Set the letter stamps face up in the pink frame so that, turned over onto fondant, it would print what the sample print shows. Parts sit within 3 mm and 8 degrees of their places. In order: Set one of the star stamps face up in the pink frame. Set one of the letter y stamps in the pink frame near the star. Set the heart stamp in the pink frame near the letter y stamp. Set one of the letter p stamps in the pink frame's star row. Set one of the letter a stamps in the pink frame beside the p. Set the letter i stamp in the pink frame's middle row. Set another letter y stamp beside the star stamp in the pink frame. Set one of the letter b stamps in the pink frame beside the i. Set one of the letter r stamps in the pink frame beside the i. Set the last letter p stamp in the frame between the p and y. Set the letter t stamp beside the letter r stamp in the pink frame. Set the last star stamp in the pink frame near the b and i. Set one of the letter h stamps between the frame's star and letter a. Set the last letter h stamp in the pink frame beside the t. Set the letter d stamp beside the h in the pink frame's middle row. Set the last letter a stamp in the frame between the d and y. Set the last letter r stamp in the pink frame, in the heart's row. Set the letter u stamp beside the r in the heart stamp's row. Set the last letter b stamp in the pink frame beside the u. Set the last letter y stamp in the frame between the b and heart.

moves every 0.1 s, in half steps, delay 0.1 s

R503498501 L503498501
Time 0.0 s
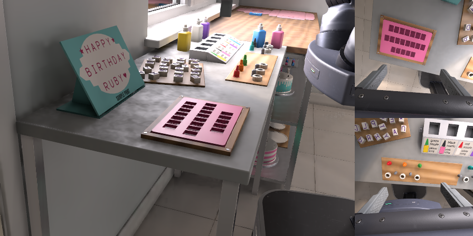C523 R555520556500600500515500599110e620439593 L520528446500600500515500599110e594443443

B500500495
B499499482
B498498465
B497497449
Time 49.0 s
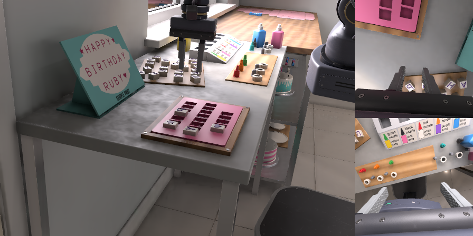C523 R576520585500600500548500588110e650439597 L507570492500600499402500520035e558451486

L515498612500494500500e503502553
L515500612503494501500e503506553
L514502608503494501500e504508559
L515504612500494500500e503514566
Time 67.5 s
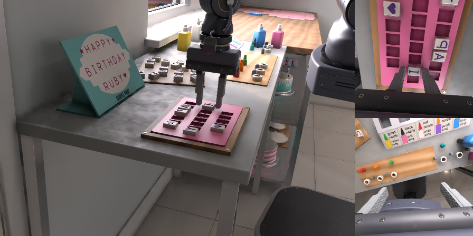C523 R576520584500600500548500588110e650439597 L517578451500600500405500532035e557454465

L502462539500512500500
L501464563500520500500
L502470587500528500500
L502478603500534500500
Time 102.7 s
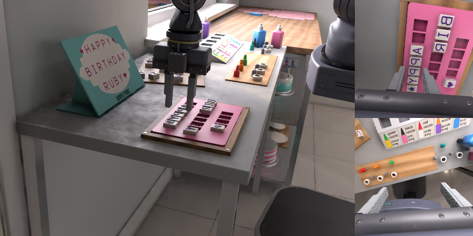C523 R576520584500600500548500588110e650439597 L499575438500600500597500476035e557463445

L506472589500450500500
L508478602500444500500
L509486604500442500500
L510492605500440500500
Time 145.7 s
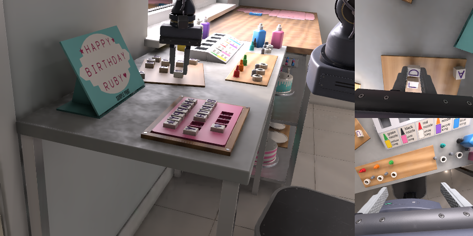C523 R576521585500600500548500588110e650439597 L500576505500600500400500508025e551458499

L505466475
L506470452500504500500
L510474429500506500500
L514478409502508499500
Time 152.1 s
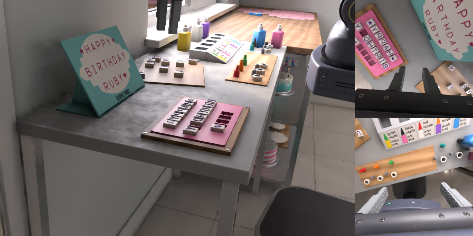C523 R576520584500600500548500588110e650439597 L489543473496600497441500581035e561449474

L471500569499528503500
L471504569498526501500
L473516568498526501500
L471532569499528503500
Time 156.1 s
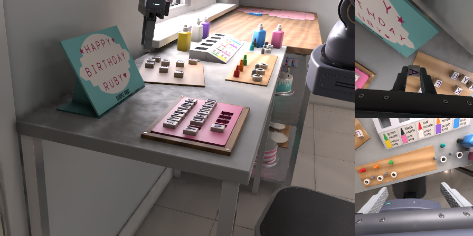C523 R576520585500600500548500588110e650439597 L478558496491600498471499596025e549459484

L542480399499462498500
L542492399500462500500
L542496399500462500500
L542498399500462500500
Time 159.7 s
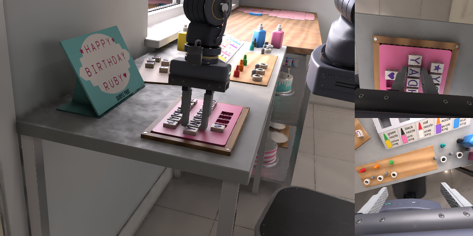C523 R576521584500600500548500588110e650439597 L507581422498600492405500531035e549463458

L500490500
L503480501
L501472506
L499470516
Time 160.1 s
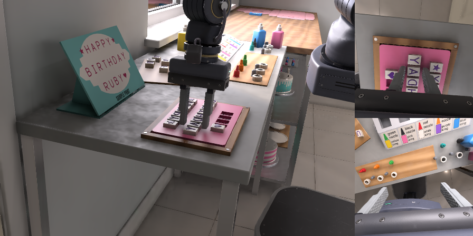C523 R576520584500600500548500588110e650439597 L507579422498600492405500531035e550462459

L496472536
L491474561
L486476582503498501500
L485478596
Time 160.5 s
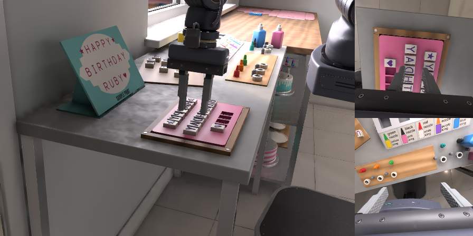C523 R576520584500600500548500588110e650439597 L505574431498600492405500531035e553457465

L484482603502498499500e508484541
L483484606502498499500
L481488607
L482492604502498499500
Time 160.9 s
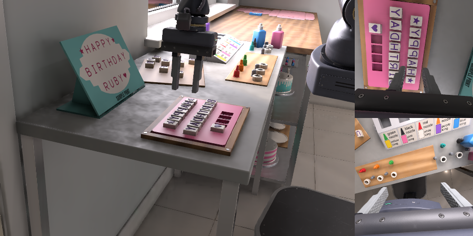C523 R576521584500600500548500588110e650439597 L502571450498600493404500530035e554455472

L482496604502496499500
L481498607
L481498607503498501500
L483498606504498500500
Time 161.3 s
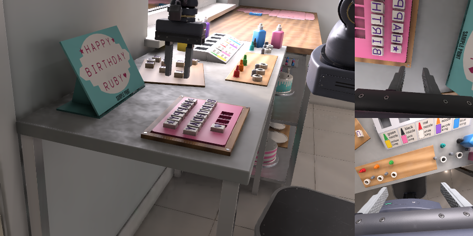C523 R576520585500600500548500588110e650439597 L497570475499600494404500528035e553455486

L483498606
L483498606502498499500
L481498607502498499500
L480498605503498501500
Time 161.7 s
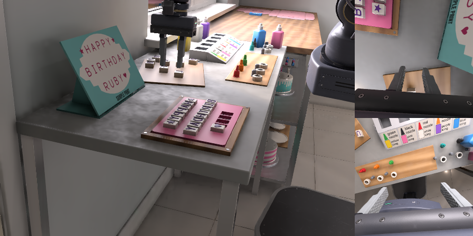C523 R576521585500600500548500588110e650439597 L493570498499600496403500526035e551458497

L481500607503498501500
L483500606503498501500
L482502604503498501500
L482504604503498501500
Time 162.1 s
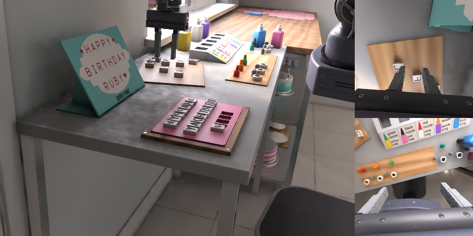C523 R576521585500600500548500588110e650439597 L489570520499600497403500524035e549464509

L482508604504498498500
L481512602
L482514600503498501500
L485516589
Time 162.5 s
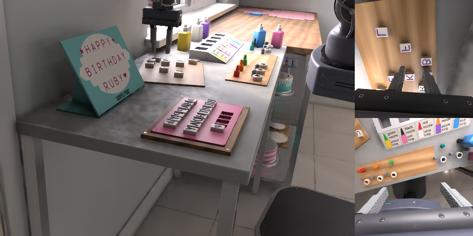C523 R576521585500600500548500588110e650439597 L484572542500600499403501523035e547474520

L488518567503498501500
L493520547
L496514522
L500506509
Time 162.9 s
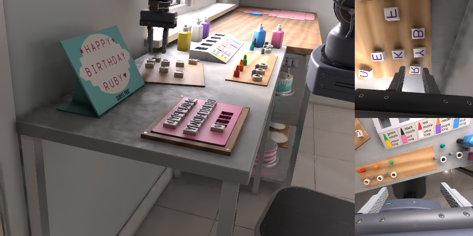C523 R576521585500600500548500588110e650439597 L482576555500600500402500522035e545482525

hold
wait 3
L501498497
L500498496
hold
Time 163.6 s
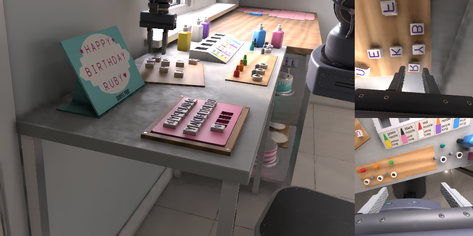C523 R576521585500600500548500588110e650439597 L482577556500600500402500522035e545482525

hold
hold
L502510499
L504518498500498500500
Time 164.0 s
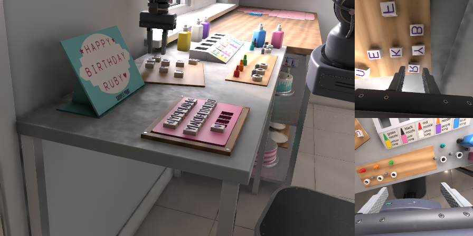C523 R576520585500600500548500588110e650439597 L482577556500600500402500522035e545482525

L504520498
L502514499
L502508499
hold
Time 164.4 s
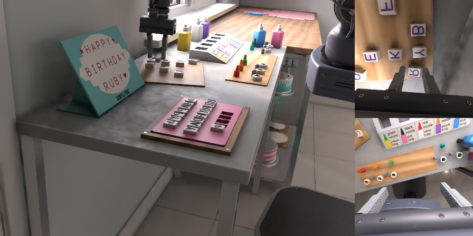C523 R576521585500600500548500588110e650439597 L482581556500600500402500521035e544484526

L502500499
hold
hold
hold
L502498499500500500481
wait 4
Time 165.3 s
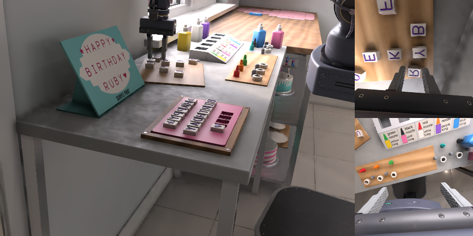C523 R576521585500600500548500588110e650439597 L482581556500600500402500521025e544484526

hold
L502494499
L502486499
L502474499
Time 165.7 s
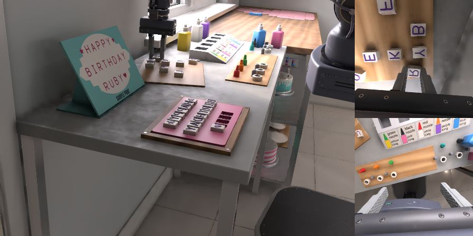C523 R576521585500600500548500588110e650439597 L482581556500600500402500521025e544484526

L502468499
L503466494
L507470483
L516472462500502500500
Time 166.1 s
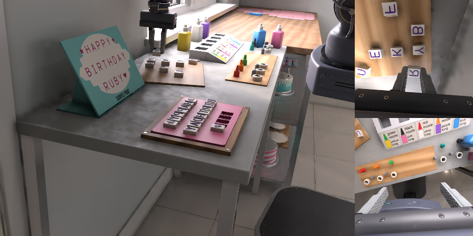C523 R576521585500600500548500588110e650439597 L482574555500600500402500521025e546479524

L525476440
L534478419500502500500
L540480404
L544484394500504500500
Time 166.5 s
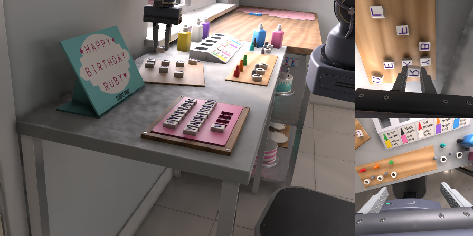C523 R576521585500600500548500588110e650439597 L488570541500600500403500523025e550467515

L543488392
L542494395499502498500
L545496393499502498500
L544498394
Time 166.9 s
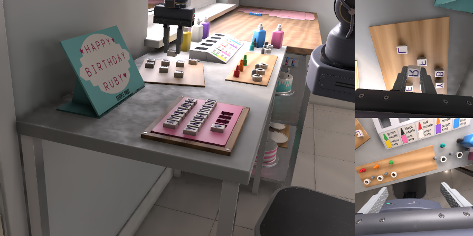C523 R576521585500600500548500588110e650439597 L495568522500600500403500524025e553459505

L544498394498504501500
L544498394
L545498395
L545498393499502498500
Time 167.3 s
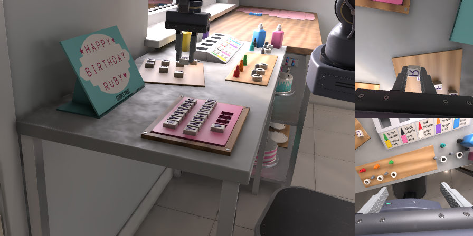C523 R576521585500600500548500588110e650439597 L506568497500600500404500527025e559451489

L545500395499504498500
L544500394
L544502394500502500500
L544506394500504500500
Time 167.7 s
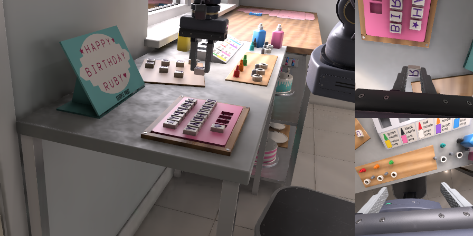C523 R576520585500600500548500588110e650439597 L515568475500600500404500528025e563448477

L545510393
L541514402
L538518413500502500500
L529520431
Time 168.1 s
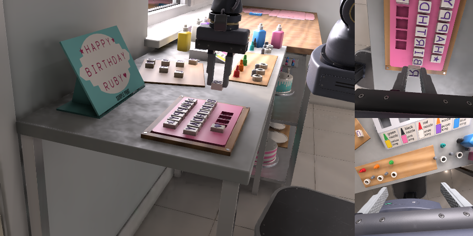C523 R576520584500600500548500588110e650439597 L523571453500600500405500530025e565448467

L521522453
L512518476
L504512491
hold
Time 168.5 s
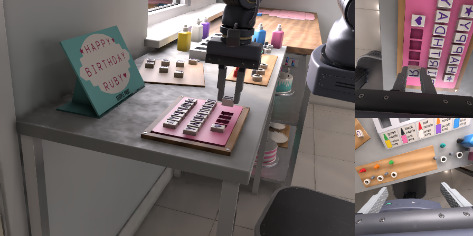C523 R576521584500600500548500588110e650439597 L527575444500600500405500531025e563450463

hold
L503498501
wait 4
L501498502
hold
hold
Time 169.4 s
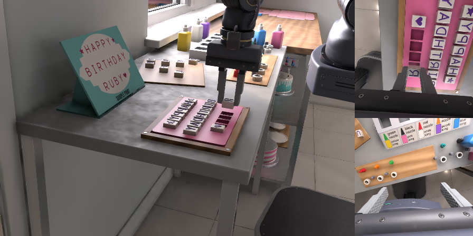C523 R576520584500600500548500588110e650439597 L527576444500600500405500531025e563450464

L503500501
hold
L503500501
L503508501
L503518501
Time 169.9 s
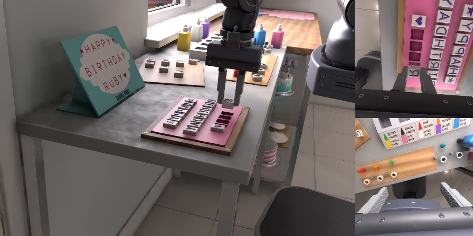C523 R576520584500600500548500588110e650439597 L527577444500600500405500531025e562451464

L503518501
L503512501
L503510501
L503508501
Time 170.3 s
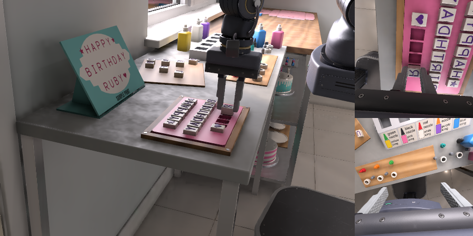C523 R576520584500600500548500588110e650439597 L527580444500600500405500531025e560453463

L503508501
L503506501
hold
hold
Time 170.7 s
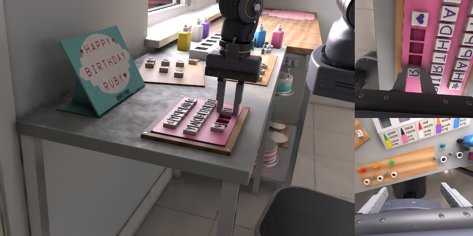C523 R576520584500600500548500588110e650439597 L527581444500600500405500531025e559453463

L503500501500500500510
hold
hold
hold
L500496500
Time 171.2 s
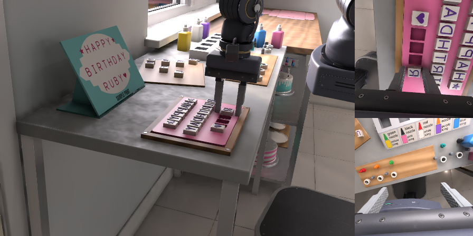C523 R576521584500600500548500588110e650439597 L527582444500600500405500531035e558454463

L500486500
L501476502500502500500
L501468511500510500500
L500468525500520500500
